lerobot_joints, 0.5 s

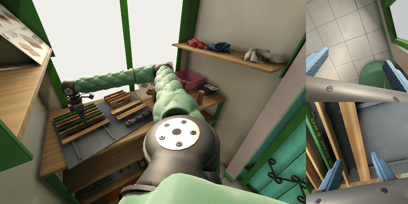R joints 75 75 -82 109 84 -85 -26, 680 -513 135, 0 0 -100, -87 50 0, 58. L joints -16 77 -3 137 58 -91 60, 457 466 51, 6 16 -98, 25 -96 -15, 110. Torso joints 703. Base. Head -72 34. Camera 86 -84 661, 26 -79 -56, -95 -31 1
{"right_j1.pos": 75.0, "right_j2.pos": 75.2, "right_j3.pos": -81.9, "right_j4.pos": 108.7, "right_j5.pos": 84.2, "right_j6.pos": -84.9, "right_j7.pos": -26.5, "right_grip.pos": 53, "left_j1.pos": -16.4, "left_j2.pos": 76.6, "left_j3.pos": -2.6, "left_j4.pos": 137.3, "left_j5.pos": 57.9, "left_j6.pos": -91.1, "left_j7.pos": 60.4, "left_grip.pos": 100, "t1.pos": 703.3, "forward.pos": 0.0, "left.pos": 0.0, "turn_left.pos": 0.0, "pan.pos": -71.7, "tilt.pos": 34.2}

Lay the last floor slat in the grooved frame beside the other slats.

{"right_j1.pos": 71.0, "right_j2.pos": 74.3, "right_j3.pos": -83.0, "right_j4.pos": 107.2, "right_j5.pos": 81.6, "right_j6.pos": -80.4, "right_j7.pos": -26.7, "right_grip.pos": 53, "left_j1.pos": -16.3, "left_j2.pos": 76.6, "left_j3.pos": -2.6, "left_j4.pos": 137.2, "left_j5.pos": 57.9, "left_j6.pos": -91.1, "left_j7.pos": 60.4, "left_grip.pos": 100, "t1.pos": 703.2, "forward.pos": 0.0, "left.pos": 0.0, "turn_left.pos": 0.0, "pan.pos": -71.7, "tilt.pos": 34.2}
